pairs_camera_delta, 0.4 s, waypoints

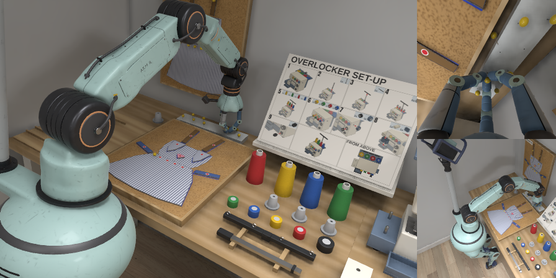R 70 -38 1400, -7 85 53, 53 -41 74, 4, tips 0 -8 145, 9 6 145, -8 5 146. Base. Camera 668, 9 -87 -49

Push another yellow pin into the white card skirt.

position x=+0 y=+1 z=+1 rotation rx=+0.0 ry=+0.0 rz=+0.0 grip=+1 thumb thumb_x=+0 thumb_y=+9 thumb_z=-5 index index_x=-20 index_y=-9 index_z=-13 middle middle_x=+20 middle_y=-7 middle_z=-13 | base forward=-1 left=+0 turn_left=+0.0
